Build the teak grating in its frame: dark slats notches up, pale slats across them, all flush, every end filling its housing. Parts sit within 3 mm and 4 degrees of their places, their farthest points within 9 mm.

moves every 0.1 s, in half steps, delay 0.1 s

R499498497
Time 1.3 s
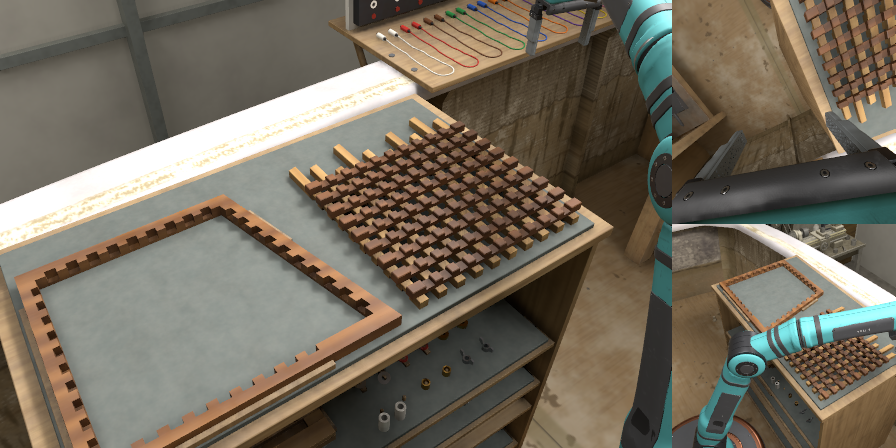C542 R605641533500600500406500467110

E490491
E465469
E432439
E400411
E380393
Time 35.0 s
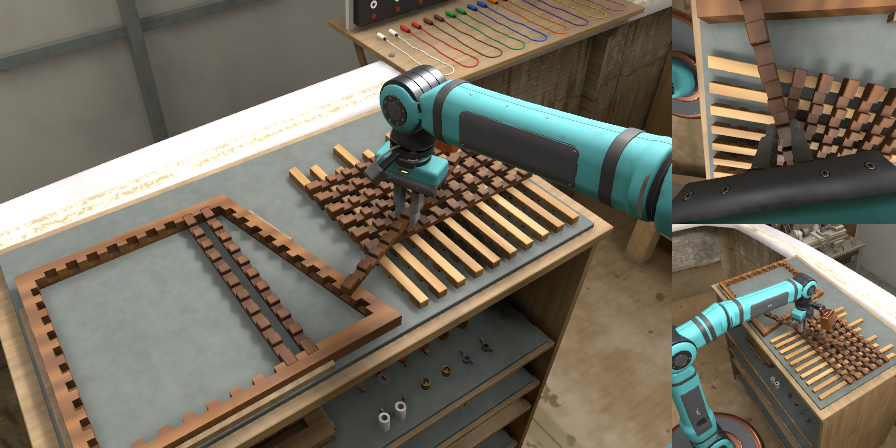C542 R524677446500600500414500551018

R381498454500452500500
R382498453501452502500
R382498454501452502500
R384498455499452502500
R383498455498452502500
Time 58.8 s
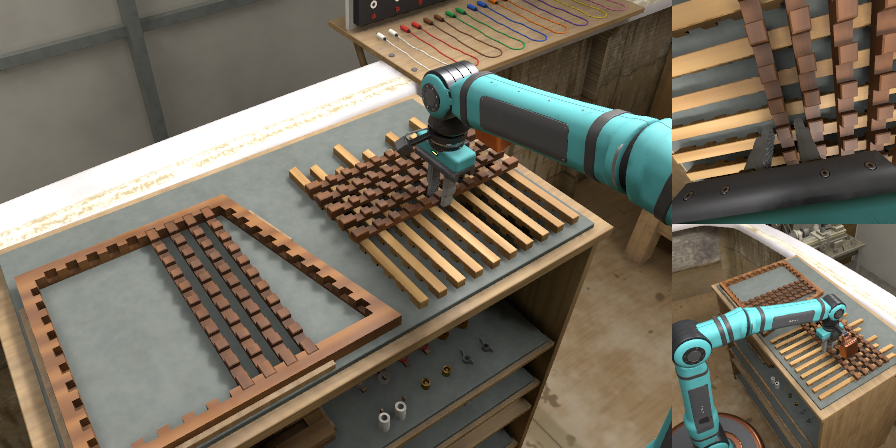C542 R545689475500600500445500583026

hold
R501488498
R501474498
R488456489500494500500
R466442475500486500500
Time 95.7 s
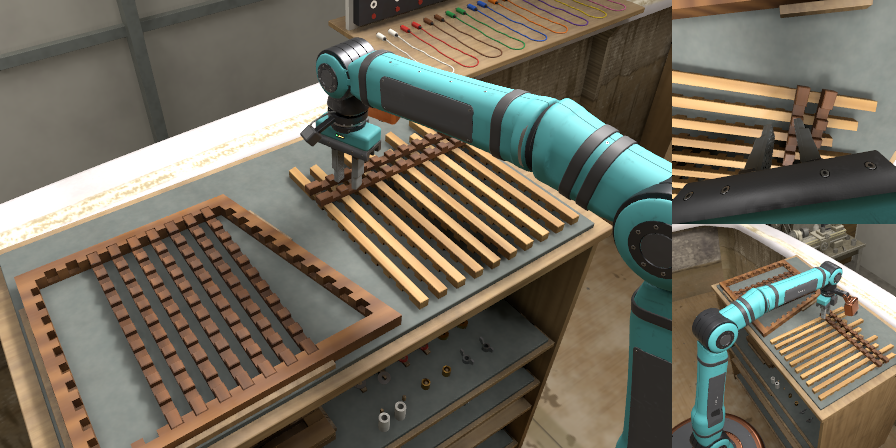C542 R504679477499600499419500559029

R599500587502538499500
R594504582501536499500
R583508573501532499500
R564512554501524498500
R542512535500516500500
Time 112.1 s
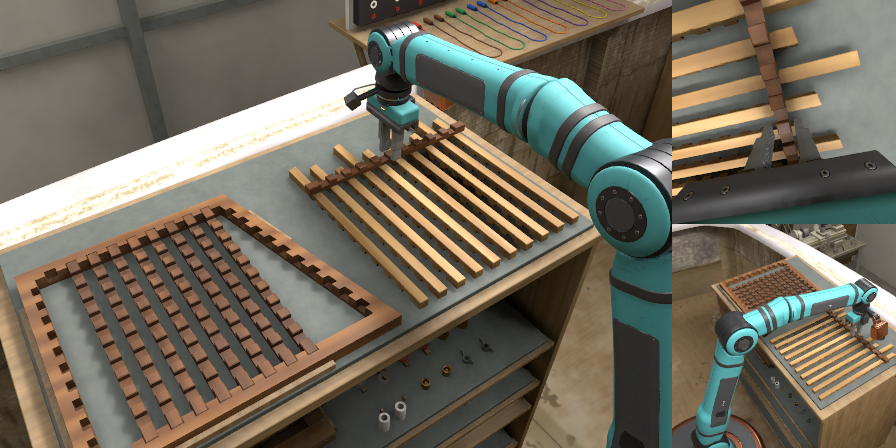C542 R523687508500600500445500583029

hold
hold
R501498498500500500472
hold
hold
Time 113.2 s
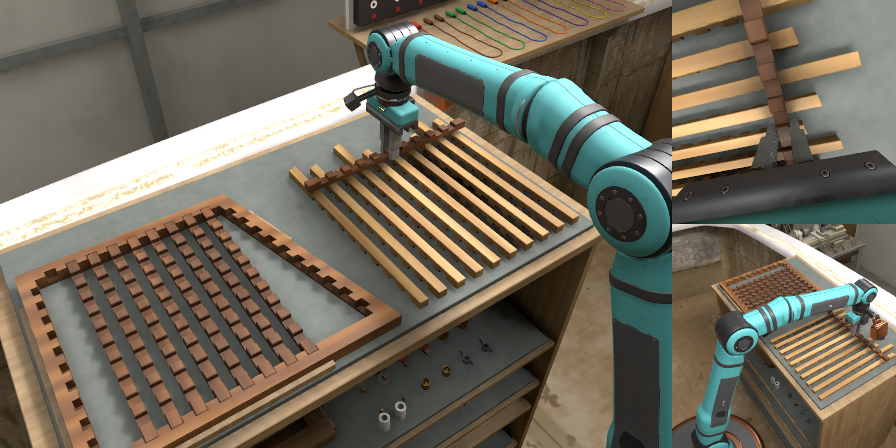C542 R523686508500600500444500583018

R434446431500476500500
R418460416500470500500
R409476406500466500500
R406488404500464500500
R406494402499464501500
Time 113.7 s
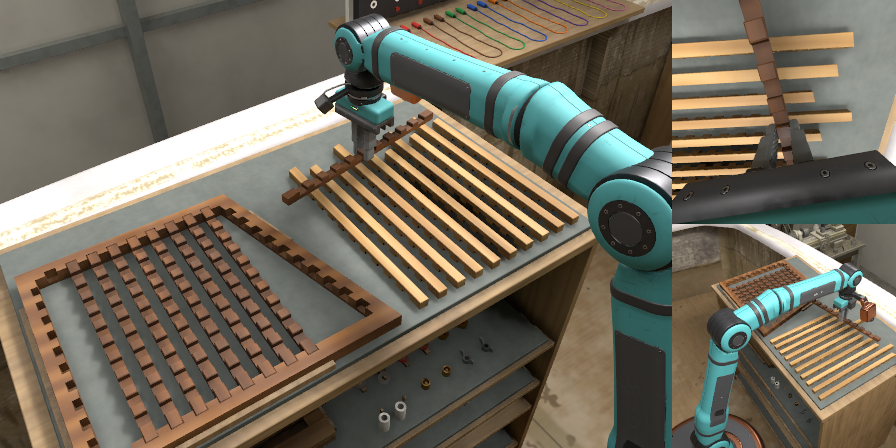C542 R507677492501600500429500571018

R405496402499464501500
R405496402498464501500
R405496404501464502500
R406496404501464502500
R407496402499464503500
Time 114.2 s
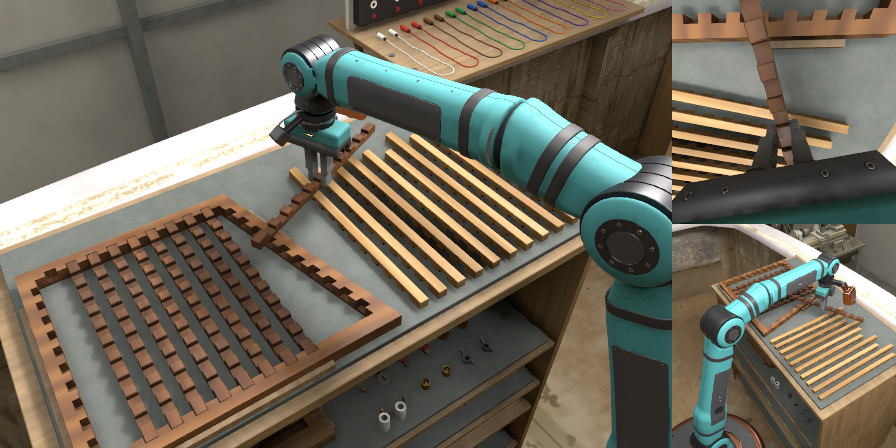C542 R486677472501600500413500549018

R406498403498464501500
R405498403498464501500
R404498405498466501500
R405496403498466501500
R407496403501466502500
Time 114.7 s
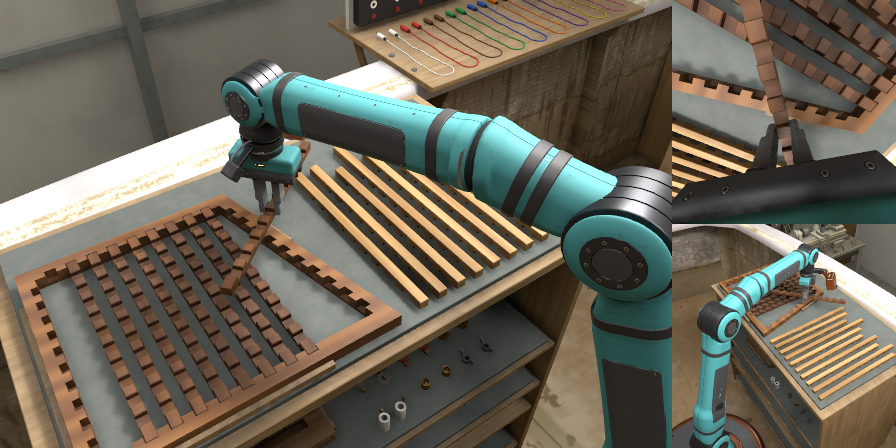C542 R466677451501600500403501524018

R406496402500464502500
R406496402500464502500
R404498402498464500500
R404496403498464500500
R406496402498464502500
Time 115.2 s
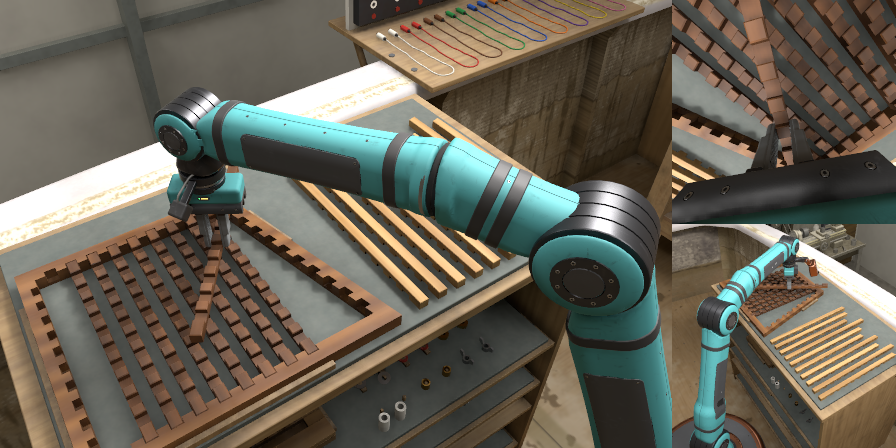C542 R445677431501600500400501498018

R407496403498464502500
R406496404498466502500
R406498404498466500500
R406498402498466500500
R406500403498464499500
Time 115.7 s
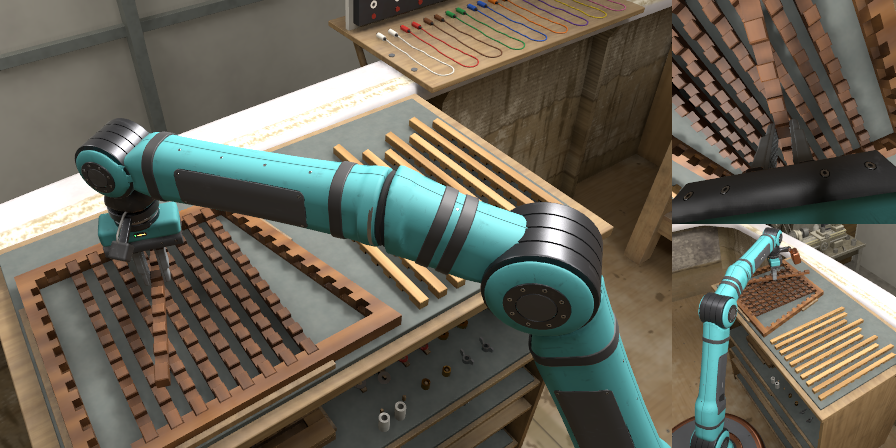C542 R424677410501600500404501472018

R405502402497464501500
R410510405497466501500
R419520413497470501500
R439530435498476499500
R462534458500484500500
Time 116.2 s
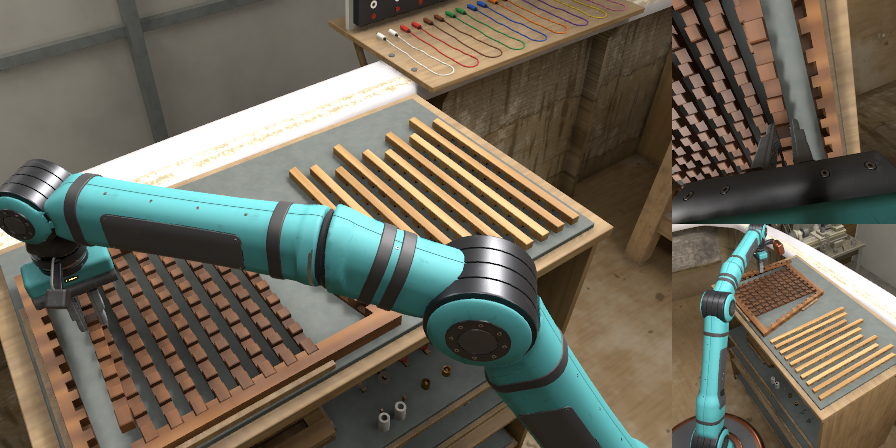C542 R405680391501600499414500449018

R482530480
R495522490
R499512497
hold
hold
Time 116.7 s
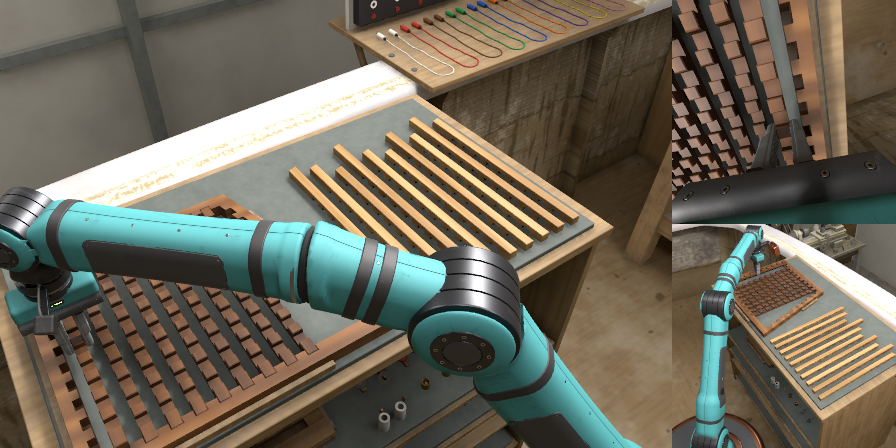C542 R401686387501600499417500444018

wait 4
R504494501
hold
hold
R504496498
hold
hold
R503502499
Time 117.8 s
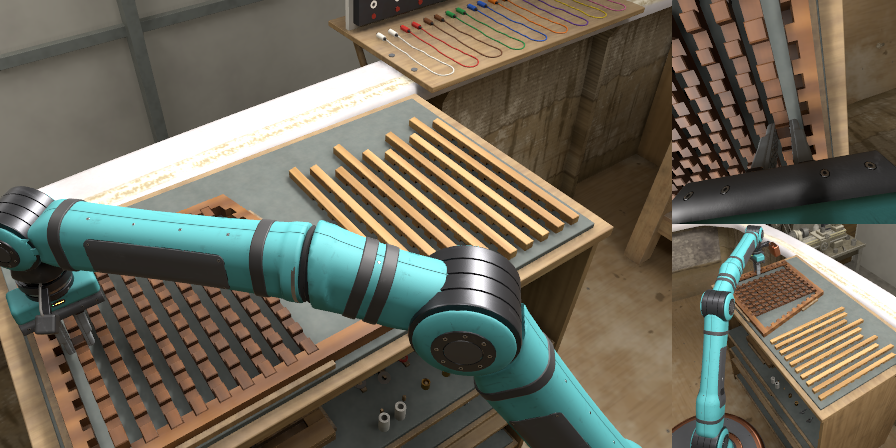C542 R401685387501600499417500444018

R503506499
R501508498
R500504500
R499502502
R501500503
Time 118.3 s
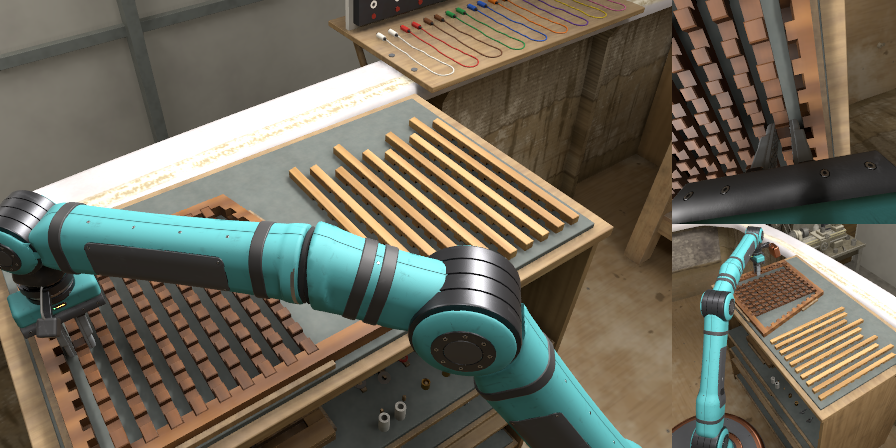C542 R401687387501600499417500444018

R501502503501500503500
R502504501
R503508499502500501500
R503510499
R501516498
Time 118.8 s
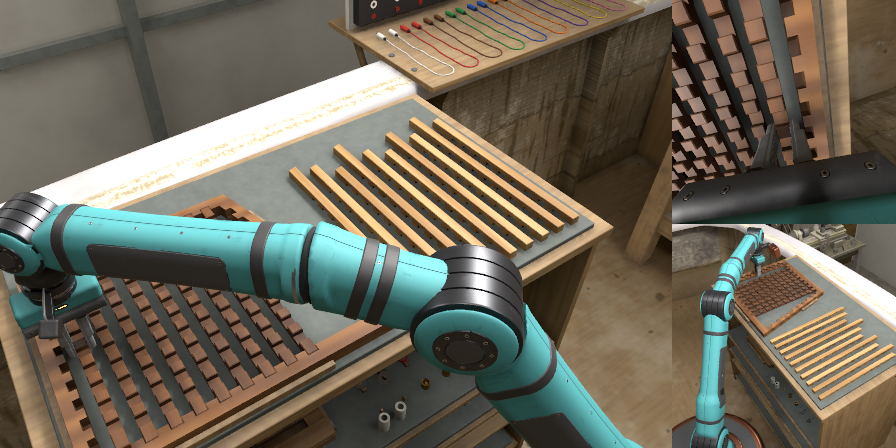C542 R401688388500600499417500445018

R503520499
R503524499
R504522498
R504522498
R503520499500500500500
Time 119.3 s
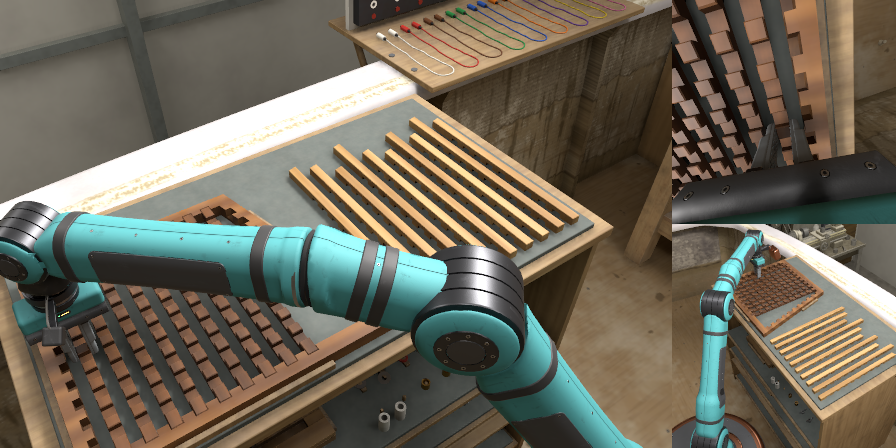C542 R401692388500600500417500445018

R503516499
R503512499
R503508499
R503504499
R503502499
hold
hold
R503496499500500500500
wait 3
R503496499500500500511
hold
hold
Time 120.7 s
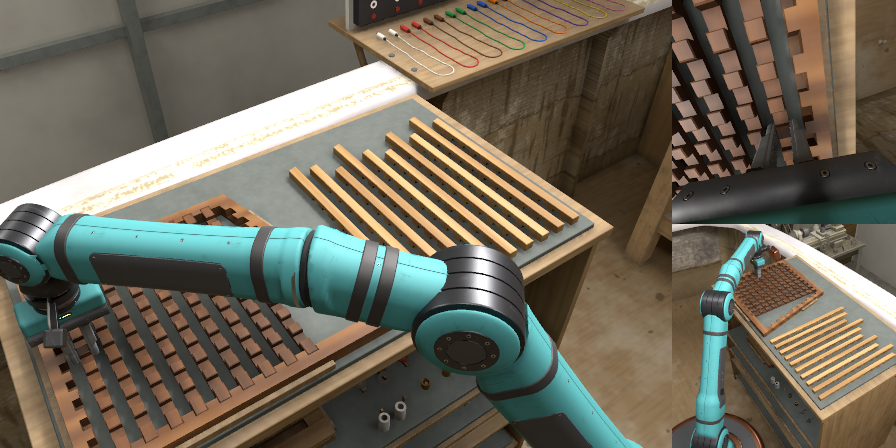C542 R401692388500600500417500445020

hold
hold
R502478497
R504456498
R517444507
R534448521
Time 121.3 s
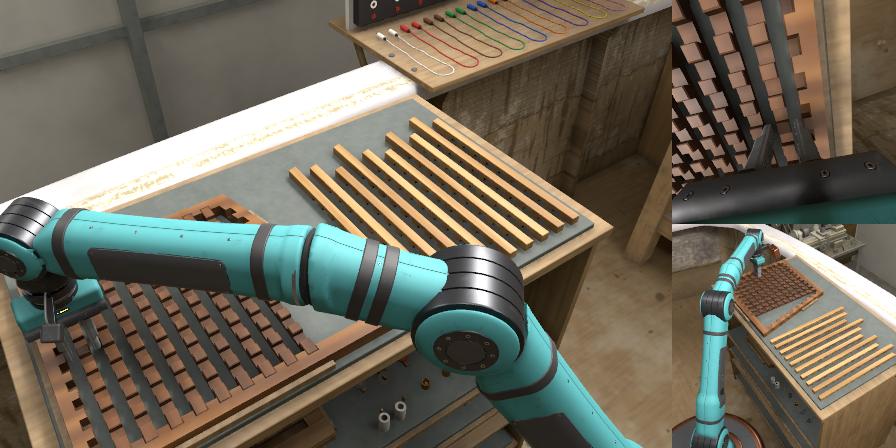C542 R401688388500600500417500445029

R562462541
R587474558
R603484569
R610490573
R611494574
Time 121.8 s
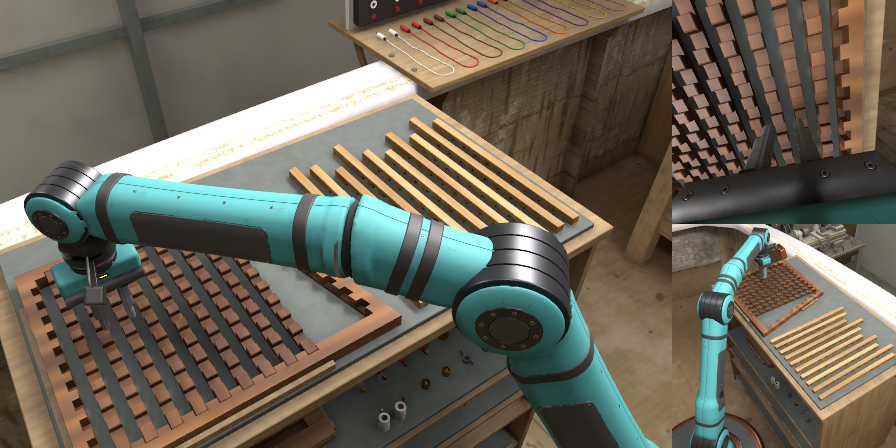C542 R416682398500600500417500445029

R611496574
R613496575
R611496574
R611496574
R611496574
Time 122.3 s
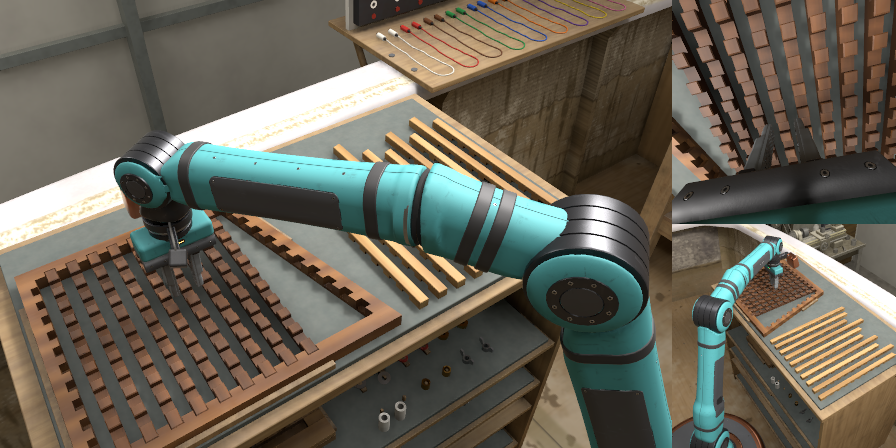C542 R439682414500600499417499445029

R610496576
R613496575
R611496574
R611498574
R611498574
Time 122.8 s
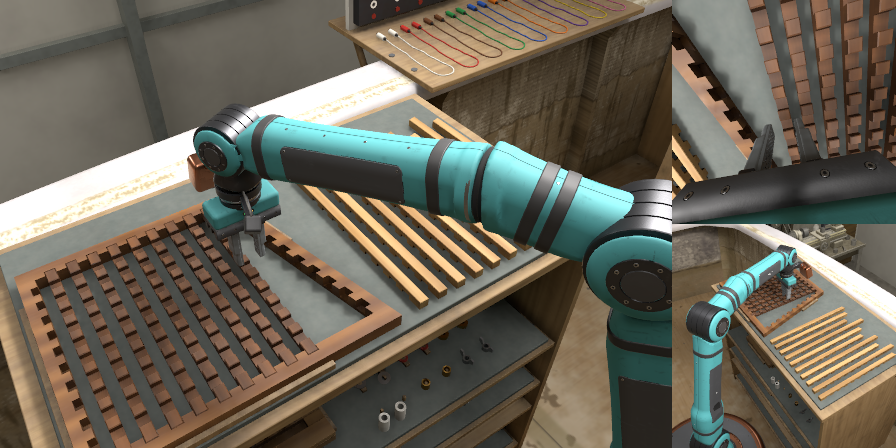C542 R462682431500600499417499445029

R611496574
R613496575
R613496575
R611498574
R611498574
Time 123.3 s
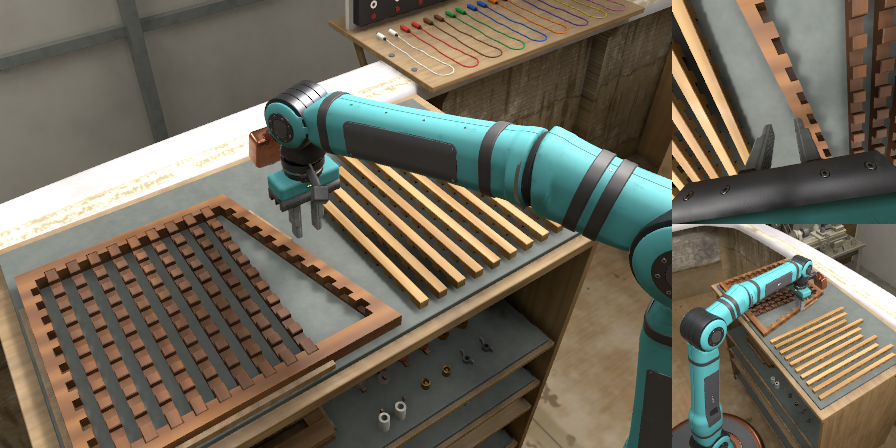C542 R486682447499600499417499445029

R611496574
R610496576
R611498574
R611500574
R606506571
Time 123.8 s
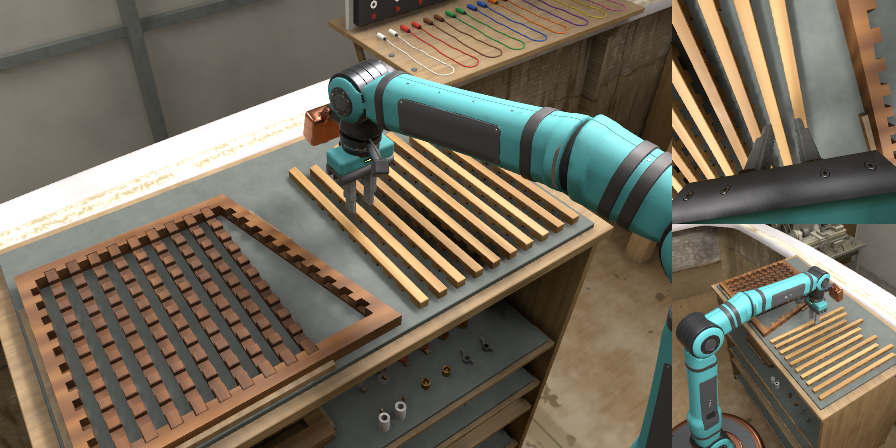C542 R509682463499600499417499445029

R598512565
R575518550
R550520533
R526516515
R513508506
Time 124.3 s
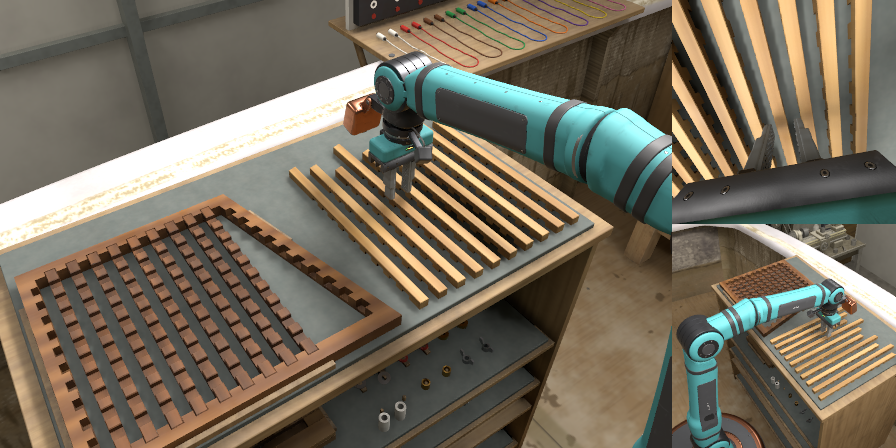C542 R526686475499600499417499445029

hold
hold
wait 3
R499498497
hold
hold
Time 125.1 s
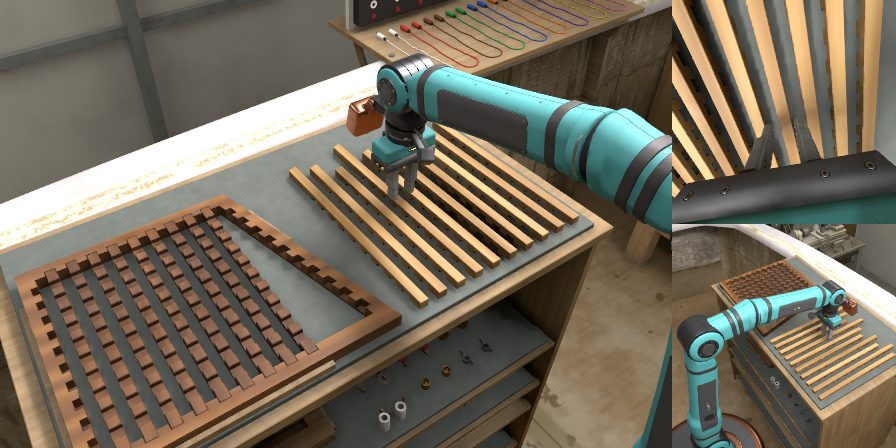C542 R526686475500600500417500445029

R501498498
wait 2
R501508498
R501518498
R501526498
R501526498
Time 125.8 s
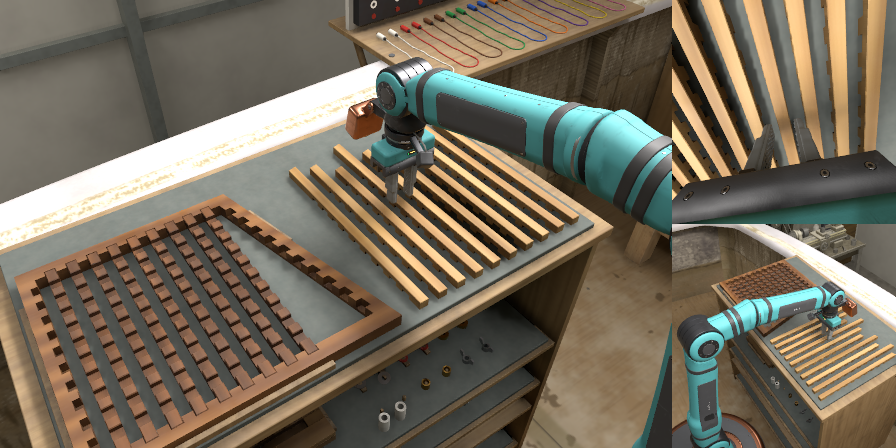C542 R526689475500600500417500445029

hold
R503508499
hold
hold
hold
R501498498500500500472
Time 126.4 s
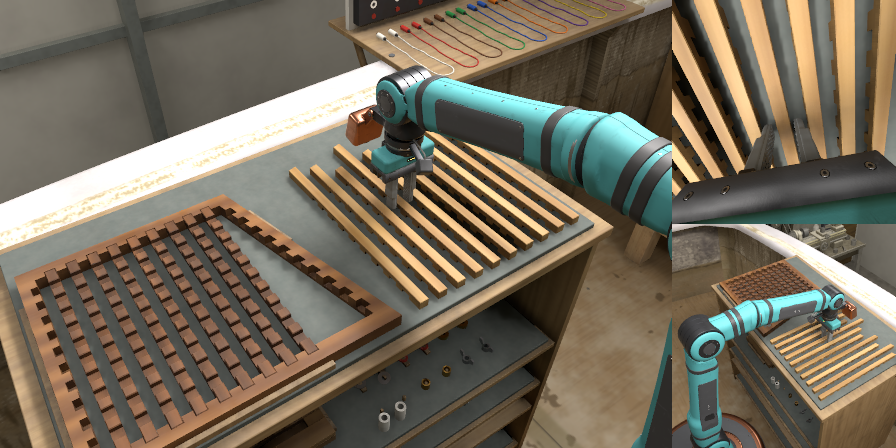C542 R526692475500600500417500445029

hold
hold
hold
R501494498
R501480498
R499460494500502500500
